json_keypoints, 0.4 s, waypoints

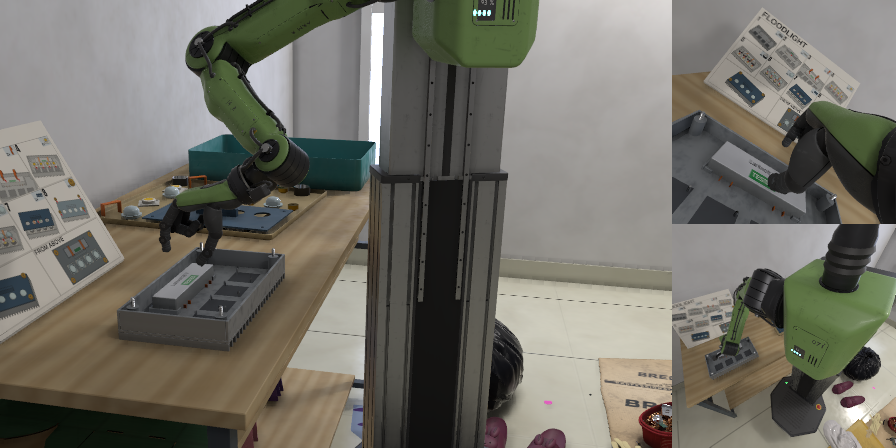R 139 -507 91, -8 -30 -95, -33 -89 31, 28, tips 15 17 124, 15 76 126, 6 44 72, -10 40 64. Base. Camera 1246 -460 461, -94 17 -28, 18 98 2
{"arm": {"points": [148.3, -471.3, 205.1, 146.5, -485.7, 83.5, 130.7, -528.8, 98.5], "thumb": [15.1, 16.6, 124.4], "index": [15.2, 76.2, 125.6], "middle": [6.1, 43.6, 72.1], "ring": [-10.1, 40.1, 64.2]}, "base": [0.0, 0.0, 0.000]}

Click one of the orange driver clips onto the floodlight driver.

{"arm": {"points": [148.2, -470.1, 215.7, 146.0, -485.7, 94.4, 130.5, -528.0, 109.4], "thumb": [14.9, 16.8, 124.4], "index": [15.1, 76.4, 125.6], "middle": [6.1, 43.7, 73.7], "ring": [-10.1, 39.9, 64.7]}}
